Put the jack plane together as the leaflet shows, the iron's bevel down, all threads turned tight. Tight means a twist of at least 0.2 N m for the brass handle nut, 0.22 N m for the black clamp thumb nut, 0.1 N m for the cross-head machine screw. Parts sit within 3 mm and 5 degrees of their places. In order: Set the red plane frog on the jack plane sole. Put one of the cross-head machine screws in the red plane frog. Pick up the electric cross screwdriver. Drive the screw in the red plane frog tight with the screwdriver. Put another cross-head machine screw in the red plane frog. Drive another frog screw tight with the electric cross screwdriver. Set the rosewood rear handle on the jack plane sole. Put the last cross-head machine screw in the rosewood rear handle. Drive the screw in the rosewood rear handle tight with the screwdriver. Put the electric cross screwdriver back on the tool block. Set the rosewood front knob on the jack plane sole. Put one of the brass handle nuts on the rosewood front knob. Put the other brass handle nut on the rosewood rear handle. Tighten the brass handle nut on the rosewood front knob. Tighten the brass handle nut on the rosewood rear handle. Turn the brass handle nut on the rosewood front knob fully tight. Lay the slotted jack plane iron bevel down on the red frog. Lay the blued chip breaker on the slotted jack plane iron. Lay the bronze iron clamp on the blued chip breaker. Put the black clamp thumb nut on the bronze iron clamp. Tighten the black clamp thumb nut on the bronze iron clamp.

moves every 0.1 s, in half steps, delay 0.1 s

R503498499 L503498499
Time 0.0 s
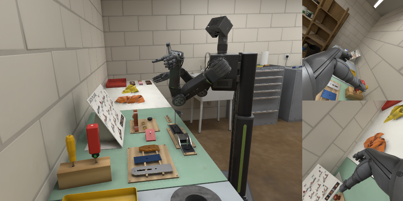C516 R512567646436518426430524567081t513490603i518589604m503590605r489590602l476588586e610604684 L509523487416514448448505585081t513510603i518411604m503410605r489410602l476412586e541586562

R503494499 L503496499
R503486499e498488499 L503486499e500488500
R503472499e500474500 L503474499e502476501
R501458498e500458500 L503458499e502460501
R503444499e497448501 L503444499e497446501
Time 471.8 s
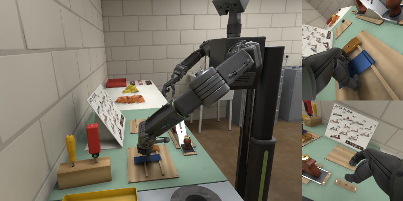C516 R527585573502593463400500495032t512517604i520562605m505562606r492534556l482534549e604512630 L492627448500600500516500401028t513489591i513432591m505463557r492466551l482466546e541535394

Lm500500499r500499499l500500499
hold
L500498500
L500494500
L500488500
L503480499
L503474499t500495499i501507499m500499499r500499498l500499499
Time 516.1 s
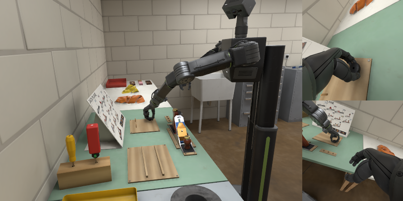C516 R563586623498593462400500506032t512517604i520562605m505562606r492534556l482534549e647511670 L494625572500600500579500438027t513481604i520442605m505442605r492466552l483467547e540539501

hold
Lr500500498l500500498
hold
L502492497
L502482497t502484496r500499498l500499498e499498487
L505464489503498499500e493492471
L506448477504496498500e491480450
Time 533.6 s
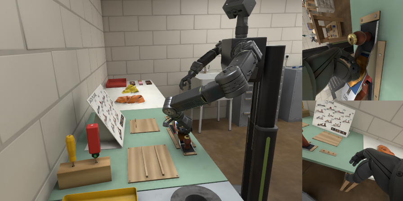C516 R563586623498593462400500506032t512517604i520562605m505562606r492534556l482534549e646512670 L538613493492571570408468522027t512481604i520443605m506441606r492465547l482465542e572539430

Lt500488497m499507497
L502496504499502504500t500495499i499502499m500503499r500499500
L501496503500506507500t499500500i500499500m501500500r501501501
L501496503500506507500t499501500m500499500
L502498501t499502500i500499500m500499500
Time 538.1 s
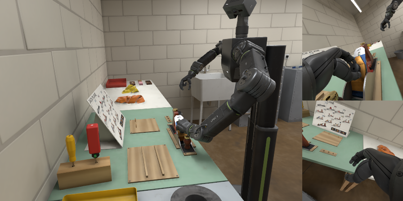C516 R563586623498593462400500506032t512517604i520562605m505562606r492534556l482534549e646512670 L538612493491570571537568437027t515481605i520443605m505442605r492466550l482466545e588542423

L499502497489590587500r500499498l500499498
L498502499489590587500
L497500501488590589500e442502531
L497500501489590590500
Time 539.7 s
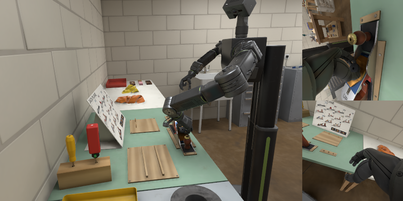C516 R563586622498593462400500506032t512517604i520562605m505562606r492534556l482534549e646512670 L537613493492571570408468522027t514480605i520442605m505440605r492465547l482465543e572538430

hold
L502496504499504504500t498491498i499504499m500505499
L502496504500508507500t500497500i500501500m500501500
Lt500501500i500499500m500499500
L502498504500500500500t500502500i500499500m500499500
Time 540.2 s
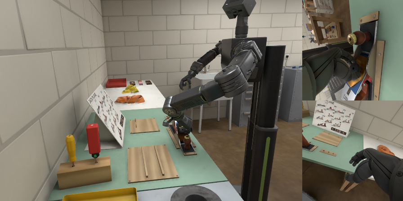C516 R563586623498593462400500506032t512517604i520562605m505562606r492534556l482534549e646511670 L537613493492571570409466524028t515481605i520441605m506440605r492465547l482465543e572538430

L502498504503474475500t499502500i500498500m500498500
L502498501506448449500t499502500i500498500m500498500
L503498499509426426500t499505500i500495500m500495500r500500501l500500501
L501500498511416418500m500496500r500500503l500501503e499522509
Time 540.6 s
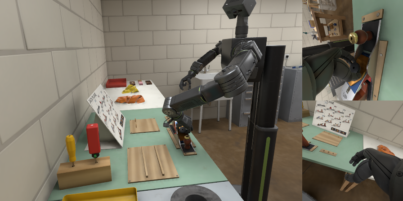C516 R563586623498593462400500506032t512517604i520562605m505562606r492534556l482534549e646512670 L538613493492571570403480510033t514483605i521439605m506437605r492465547l482465543e571540431

L501500498511412413500t499503500r500501503
L501500498511412413500i499499500r500501506l501501504
L503500499511412413500r500501504l500500503
L503500499511412413500r500500503
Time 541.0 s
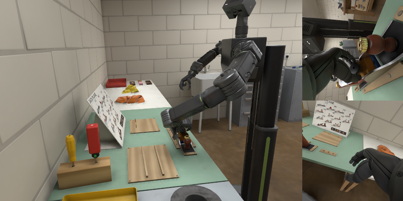C516 R563586623498593462400500506032t512517604i520562605m505562606r492534556l482534549e647512670 L538613493492571570411527463040t513487605i520435605m506434605r492466552l482466547e573543431

L503500499511412413500r500500502l500500501
L501498498511412413500l500500501
L503498499511412413500
L503498499511412413500l500500501
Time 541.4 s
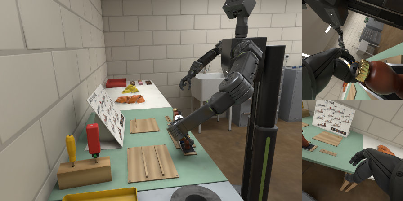C516 R563586623498593462400500506032t512517604i520562605m505562606r492534556l482534549e646512670 L538613493492571570460562433040t513487605i520435605m506434605r492466555l482466548e579545428

L504500498510412412500l501501501
L504498498510412412500
L504498498510412412500
L504498501510412415500
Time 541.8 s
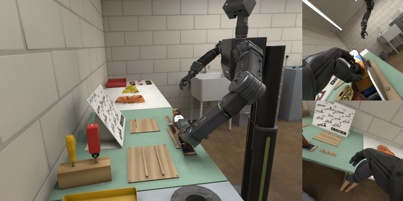C516 R563586623498593462400500506032t512517604i520562605m505562606r492534556l482534549e646512670 L537613493492571570527569433040t513487605i520435605m506434605r492466555l482467550e587542423

L504498501510412415500
L504498501510412415500
L504500501510418419500
L507500500508426425500
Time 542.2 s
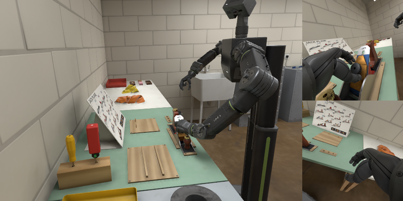C516 R563586623498593462400500506032t512517604i520562605m505562606r492534556l482534549e646512670 L537612493491570571581546465040t513487605i520435605m506434605r492466555l482467550e593537419

L508500503507434430500
L508498503508438435500
L507498505508440435500
L508500503507446444500t499494499i500505500m500505500e486482500
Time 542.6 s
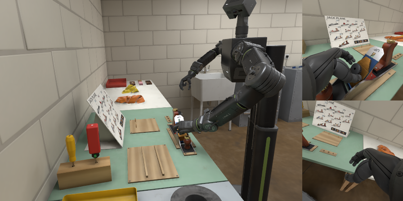C516 R563586623498593462400500506032t512517604i520562605m505562606r492534556l482534549e646512670 L537612493491570571599512501040t513487605i520435605m506434605r492466555l482467550e595535418

L506500502505462457500
L506502499501476474500m500505500
Lt500496500i500504500m500505500
L503500499498506506500t501498500i500501500m500501500
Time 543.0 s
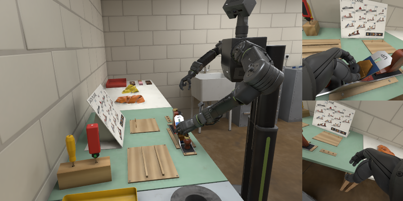C516 R563586623498593462400500506032t512517604i520562605m505562606r492534556l482534549e646512670 L538613493492570571597489522031t512483604i520439605m506439605r492466555l482467550e593533418

L501498498497528529500t501493499i500502500m500503499r500500499l500500499
L501498498496548548500t501488498i500504499m499505498r500500497l500500498
L503500499494560559500t501487497i500505499
L504502498491564562500t500485497i499506499m500506499l501500498
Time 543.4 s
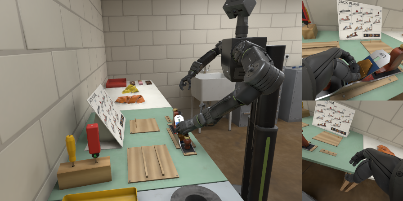C516 R563586623498593462400500506032t512517604i520562605m505562606r492534556l482534549e646512670 L537612494491570571600505508028t514482605i520442605m505441605r492466553l482467548e595534418

L502502497491568566500r500500498l501500498
L501502498491574574500t498486497r500500498
L503502499492582579500r500500498l500500498
L503502499491588584500t496485496i500504499r500500498l500500498
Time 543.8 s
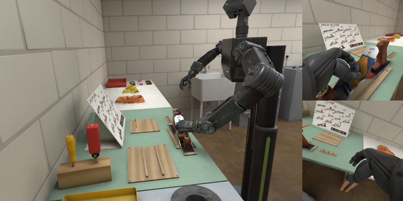C516 R564586623498593462400500506032t512517604i520562605m505562606r492534556l482534549e646512670 L537612493490571570587540471027t516482605i519443605m505443605r492466551l483467546e593538419

L504504498490590585500r500500498e454528524
L501504498489590587500
L501502498489590587500
L500502500489590587500t496486497i499505499r499499499l500499499
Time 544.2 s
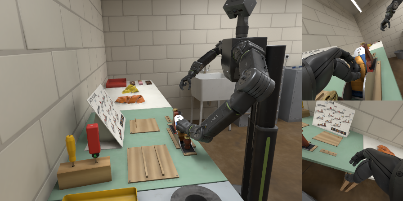C516 R563586623498593462400500506032t512517604i520562605m505562606r492534556l482534549e646512670 L538613493491570571537568437027t515481604i520442605m505441605r492466549l483467544e586542423

L498502499489590587500
L498500499488590589500
L497500501488590589500
L497500501488590589500t497487497m500507498r500499499l500499499e450494526
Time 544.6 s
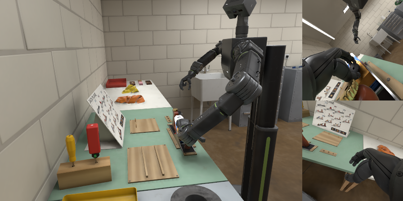C516 R563586623498593462400500506032t512517604i520562605m505562606r492534556l482534549e646512670 L538613493491570571470566431027t514481605i520442605m506441606r491465548l482466544e579545428

L497498501489590590500
L497498501489590590500
L496498502490590588500
L498498503490590588500
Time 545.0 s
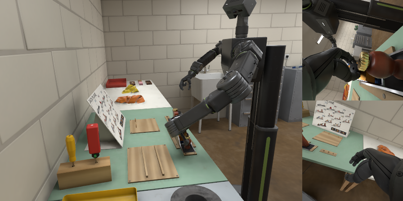C516 R563586623498593462400500506032t512517604i520562605m505562606r492534556l482534549e646512670 L538613493491570571416534456027t513481605i520442605m506441605r492465547l482465543e573543431

L498498503489590590500
L499496504489590590500
L499496504491584584500
L499496504492560560500
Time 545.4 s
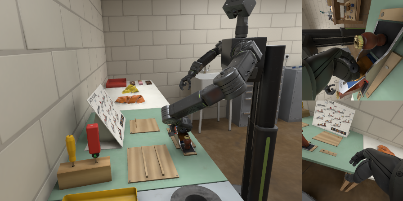C516 R563586622498593462400500506032t512517604i520562605m505562606r492534556l482534549e646512670 L538613493492570571401486502027t513481605i520442605m506441605r492465547l482465543e571539430

L499496504496534534500
hold
hold
hold
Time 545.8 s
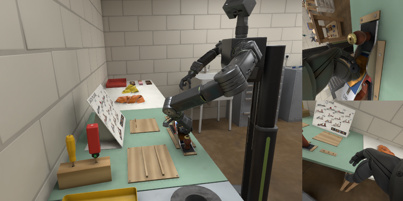C516 R563586622498593462400500506032t512517604i520562605m505562606r492534556l482534549e646512670 L537613493492571570408468522027t513481605i520442605m506440606r492465547l482465543e571537430

Lt498488497
L502498504499504504500t499494499i500503500m500503499
L502498504500506507500t500501500i500499500m500501500
L502498504500506507500m500499500
L502498504500500500500t499502500i500498500m500498500
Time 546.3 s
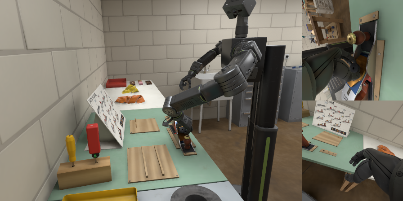C516 R563586623498593462400500506032t512517604i520562605m505562606r492534556l482534549e646512670 L537613493492571570409466525029t514482605i520441606m506440606r492465547l482465543e571537430

L503498502503474475500t499502500i500498500m500498500
L503498499506448449500t499503500i500497500m500497500
L503500499509426426500t500505500i500495500m500496500r500501503l500502502e495518511
L501500498511416418500t500504500l500501504
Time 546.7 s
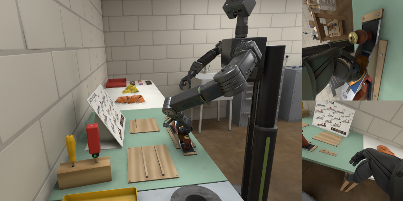C516 R563586623498593462400500506032t512517604i520562605m505562606r492534556l482534549e646512670 L538613493492571570403480510034t513484605i520438605m506437606r492465547l482465543e571539431

L501500498511412413500r500502504
L501500498510412412500r500501505l500500502
L503498499511412413500l500500501
L503498499511412413500r500499503l500500501
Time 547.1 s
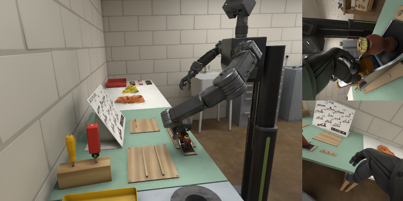C516 R563586623498593462400500506032t512517604i520562605m505562606r492534556l482534549e646511670 L538613493492571570411527463041t513487605i520434606m506434606r492467553l482466547e572543431

L503498499511412413500r500500502
L501500498511412413500l500500501
L501500498511412413500r500500501l500500501
L503500499511412413500l500500501
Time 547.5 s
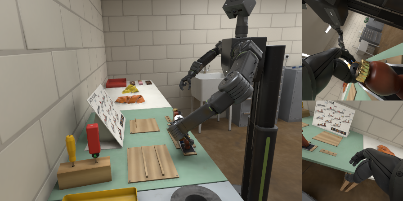C516 R563586623498593462400500506032t512517604i520562605m505562606r492534556l482534549e646511670 L538613493492571570460562433041t513488605i520434606m506434606r492467555l482466548e578545428

L504498498510412412500l501501502
L504498498510412412500
L504498498510412412500
L504498501510412415500
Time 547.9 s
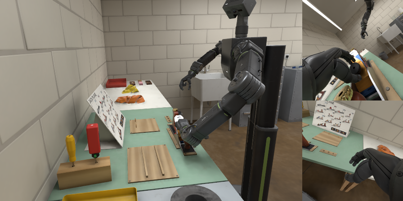C516 R563586623498593462400500506032t512517604i520562605m505562606r492534556l482534549e646511670 L537613493492570571527570433041t513488605i520434606m506434606r492466556l482467550e586542423

L504498501510412415500
L504498501510412415500
L504500501508418418500
L506500502509426424500
